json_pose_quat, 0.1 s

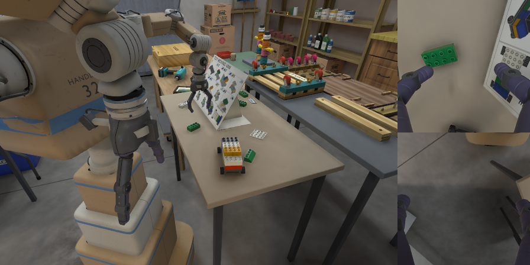R 319 -259 306, 0 0 -100, 0 100 0, 126, tips 0 -74 146, 0 74 147. L 236 454 101, 0 -1 -100, 73 69 0, 75, tips 0 46 146, 0 -45 146. Base. Camera 500 -519 604, -23 81 -54, 97 25 -3
{"right": {"position": [0.319, -0.259, 0.306], "rotation": [0.001, 0.000, -1.000, 0.000], "gripper": 0.126, "thumb": [0.000, -0.074, 0.146], "index": [0.000, 0.074, 0.147]}, "left": {"position": [0.236, 0.454, 0.101], "rotation": [0.002, 0.396, 0.918, -0.003], "gripper": 0.075, "thumb": [0.000, 0.046, 0.146], "index": [0.000, -0.045, 0.146]}, "base": [0.000, 0.000, 0.000]}

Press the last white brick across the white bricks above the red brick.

{"left": {"position": [0.202, 0.498, 0.093], "rotation": [0.001, 0.343, 0.939, 0.001]}}
